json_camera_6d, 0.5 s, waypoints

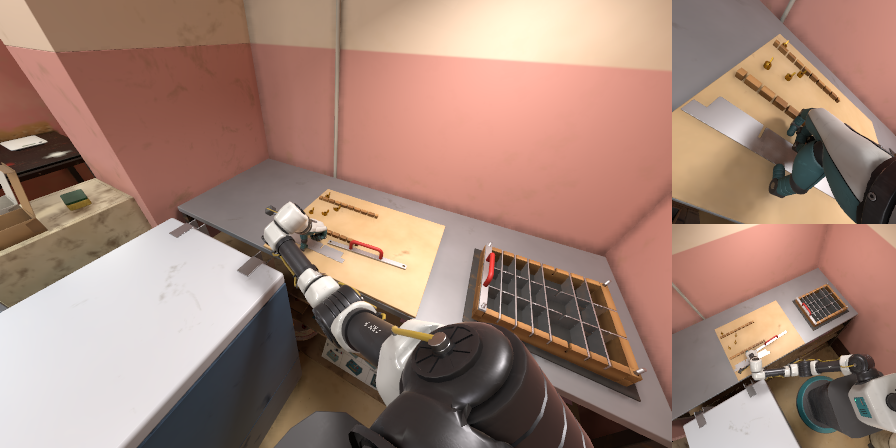R -91 71 877, -2 77 63, 50 -54 68, 31, tips 16 15 107, 16 79 108, 6 43 74, -10 40 66, -21 39 60. Base. Head -45 38. Camera 630, 2 -77 -64
{"arm": {"position": [-0.091, 0.071, 0.877], "rotation": [-0.867, -0.329, 0.374, 0.498, -0.541, 0.678], "gripper": 0.031, "thumb": [0.016, 0.015, 0.107], "index": [0.016, 0.079, 0.108], "middle": [0.006, 0.043, 0.074], "ring": [-0.010, 0.040, 0.066], "little": [-0.021, 0.039, 0.060]}, "base": [0.000, 0.000, 0.000], "head": [-0.794, 0.665]}

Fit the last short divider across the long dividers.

{"arm": {"position": [-0.091, 0.079, 0.883], "rotation": [-0.867, -0.330, 0.374, 0.498, -0.542, 0.677], "gripper": 0.031, "thumb": [0.016, 0.015, 0.107], "index": [0.016, 0.079, 0.108], "middle": [0.006, 0.043, 0.074], "ring": [-0.010, 0.040, 0.066], "little": [-0.021, 0.039, 0.060]}, "base": [0.000, 0.000, 0.000], "head": [-0.793, 0.665]}
